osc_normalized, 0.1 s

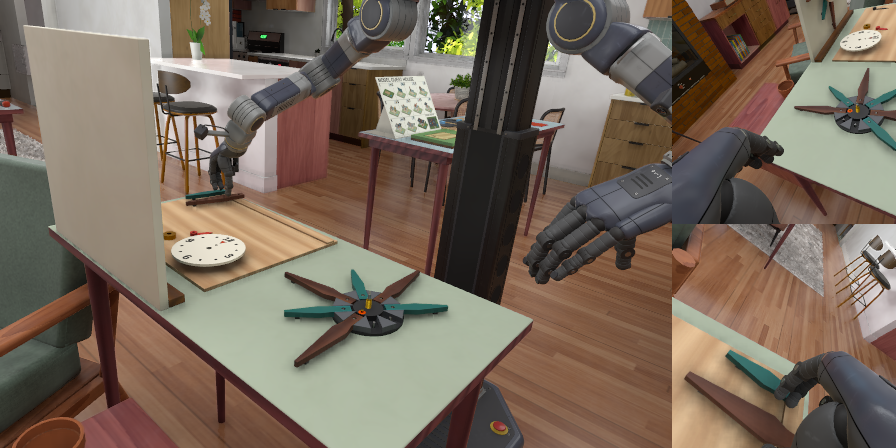R 314 -520 826, 0 0 -100, -18 -98 0, 43, tips 15 18 125, 23 76 126, 7 76 126, -10 40 66, -22 39 59. L 419 370 985, -16 -20 -97, -77 64 0, 96, tips 15 12 123, 21 -106 124, 4 -106 125, -13 -107 122, -28 -104 102. Base. Camera 1006 496 1217, -70 -62 -37, -68 73 6

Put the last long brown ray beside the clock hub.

[-0.005, 0.007, -0.040, 0.000, 0.000, 0.000, 0.23, 0.001, 0.031, 0.000, 0.000, -0.032, 0.000, 0.000, -0.031, 0.000, 0.000, 0.000, 0.000, 0.000, 0.000, 0.000, 0.000, 0.000, 0.000, 0.000, 0.000, 0.000, -1.00, 0.000, 0.000, 0.000, 0.000, 0.000, 0.000, 0.000, 0.000, 0.000, 0.000, 0.000, 0.000, 0.000, 0.000, 0.000, 0.000, 0.000, 0.000]
